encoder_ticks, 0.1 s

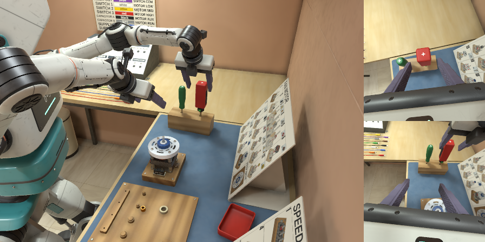R joints 140 21 -121 114 -69 24 27, 442 88 243, 35 61 -71, 87 -50 0, 85. L joints 109 12 -99 54 79 -105 102, 629 220 227, 21 46 -87, 91 -41 0, 75. Torso joints 285. Camera 482 -753 716, 7 83 -55, 100 -8 0
3635,2283,674,3347,1259,2325,2359,85,3290,2183,919,2661,2942,857,3203,75,285

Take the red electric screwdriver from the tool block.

3635,2283,674,3347,1259,2325,2359,85,3256,2210,913,2679,2920,891,3207,75,285
